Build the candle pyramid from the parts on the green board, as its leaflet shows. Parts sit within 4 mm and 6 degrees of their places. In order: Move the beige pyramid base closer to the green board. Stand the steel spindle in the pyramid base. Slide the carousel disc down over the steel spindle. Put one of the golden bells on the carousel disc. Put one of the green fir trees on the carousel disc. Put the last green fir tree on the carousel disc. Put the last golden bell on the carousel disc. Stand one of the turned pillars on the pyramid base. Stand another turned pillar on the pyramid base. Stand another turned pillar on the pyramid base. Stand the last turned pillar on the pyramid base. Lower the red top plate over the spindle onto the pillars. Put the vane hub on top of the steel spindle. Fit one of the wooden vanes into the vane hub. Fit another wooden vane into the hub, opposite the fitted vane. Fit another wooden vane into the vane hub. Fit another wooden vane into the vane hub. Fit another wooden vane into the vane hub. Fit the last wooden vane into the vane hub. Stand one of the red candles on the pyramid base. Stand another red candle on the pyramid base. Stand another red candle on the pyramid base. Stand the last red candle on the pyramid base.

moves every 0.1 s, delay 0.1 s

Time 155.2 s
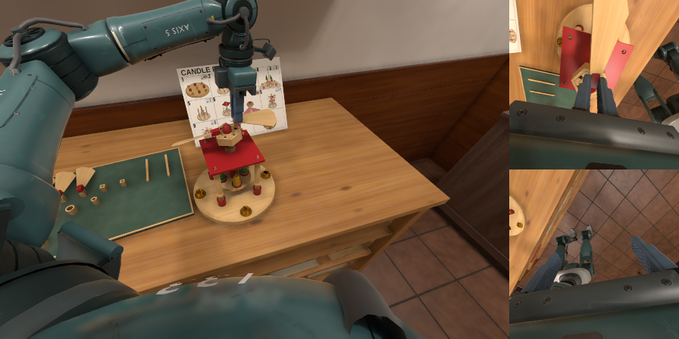C546 R598508287500600499592500462110e603478216 L488569365495600498538500408011e424528333 E523546

hold
L500501500500501500500
L500503500500502500500
L499505500
L499506500500501500500
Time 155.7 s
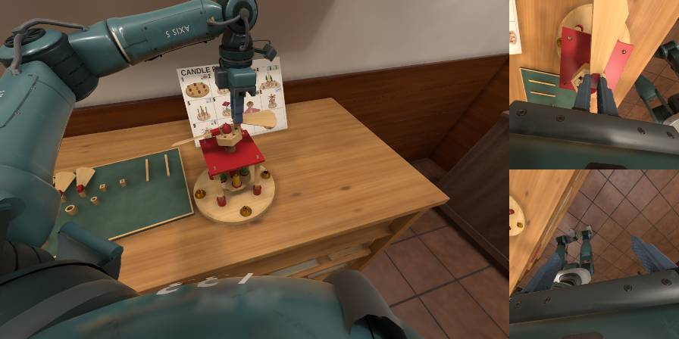C546 R598508287500600499592500462110e603478216 L488570365495600498537500407011e424528333 E523546

L500506500
L501506500
L500500500
hold
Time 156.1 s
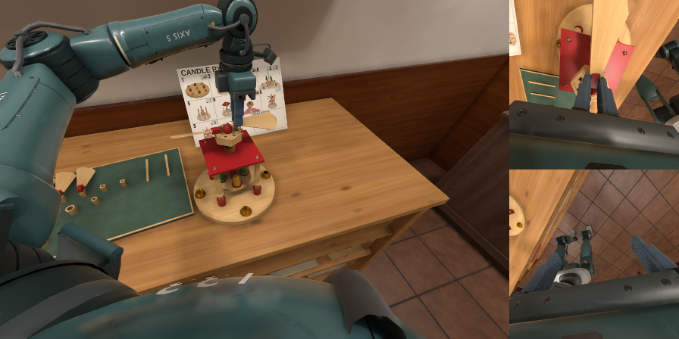C546 R598508287500600500592500462110e603478217 L488572365495600499536501407011e424529333 E523546

hold
hold
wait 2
L499501500
L499502500
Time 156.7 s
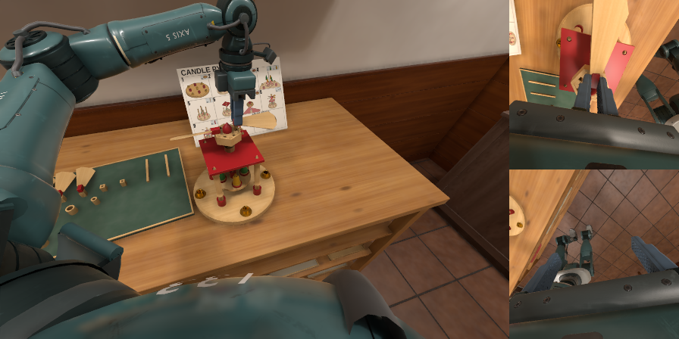C546 R598508287500600499592500462110e603478216 L487571365495600498536500407011e424529332 E523546

L500504500500499499500
L501506500
L500500500500500500500
hold
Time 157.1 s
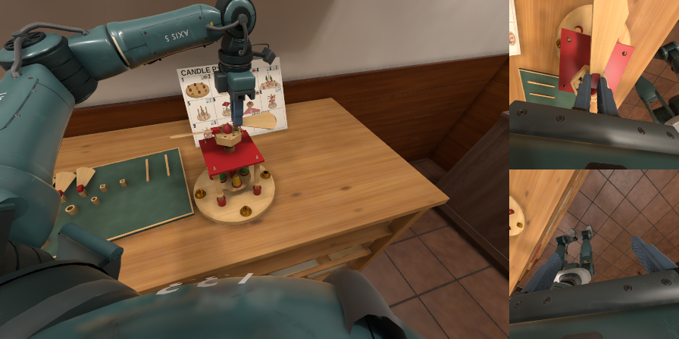C546 R598508287500600500592500462110e603478217 L487572365496600499537500407011e423529333 E523546

hold
hold
hold
hold
L500496500
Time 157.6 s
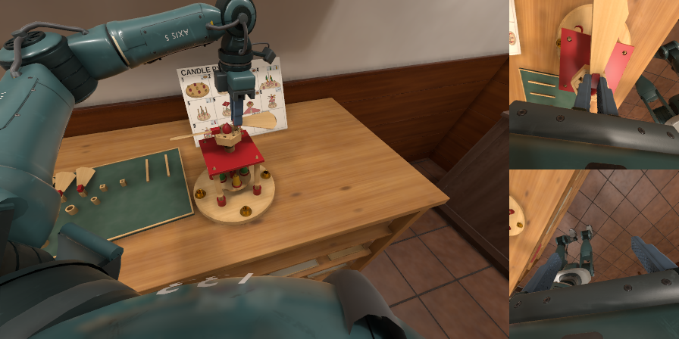C546 R598508287500600499592500462110e603478216 L487571365495600499537500407011e423529332 E523546

L500492500
L500493500
L500497500
hold
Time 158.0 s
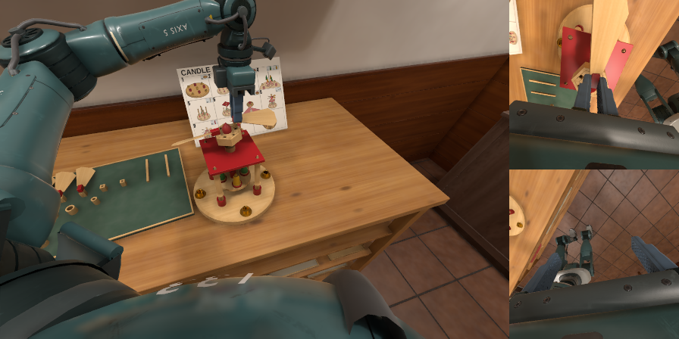C546 R598508287500600499592500462110e603478216 L487569365496600499537500407011e423528332 E523546

hold
L500501500
L501503500499500500500
L501505501498501499500
L501506501
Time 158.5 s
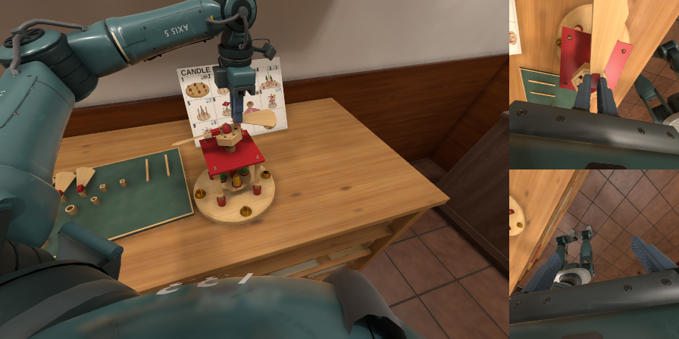C546 R598508287500600499592500462110e603478216 L488570365496600498536499407011e424528332 E523546

L500505500
L500505500
L500506500
L500500500
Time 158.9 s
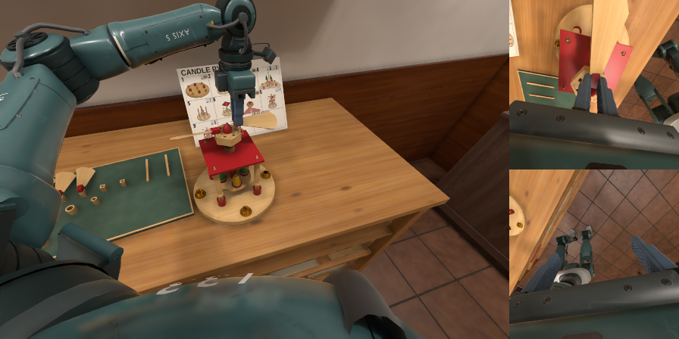C546 R598508287500600499592500462110e603478217 L488572365496600497536499407011e424530333 E523546

hold
hold
hold
hold
hold
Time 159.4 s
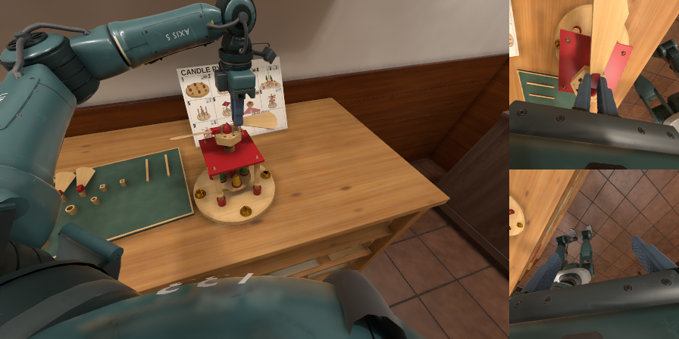C546 R598508287500600499592500462110e603478216 L488571365496600497536498407011e424529333 E523546

L499501500
L499502500
L500504500
L500505501
L500500500
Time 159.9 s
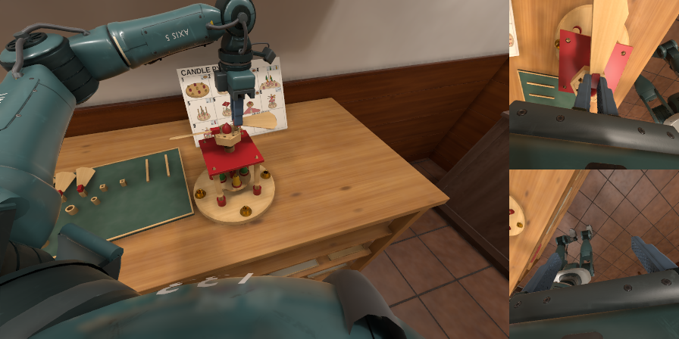C546 R598508287500600499592500462110e603478217 L488572365497600497536499407011e423530333 E523546

hold
hold
hold
hold
hold
